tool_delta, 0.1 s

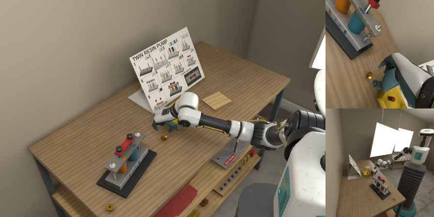R 2 991 977, 4 98 20, -98 0 22, 26, tips 15 19 124, 15 75 125, 7 43 74, -10 40 66, -22 39 60. Base. Camera 1061, 0 66 75, 100 0 0

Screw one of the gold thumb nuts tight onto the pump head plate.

R501499503500487499501t500500500i500499500m500500500r500500499l500500500 B500500500
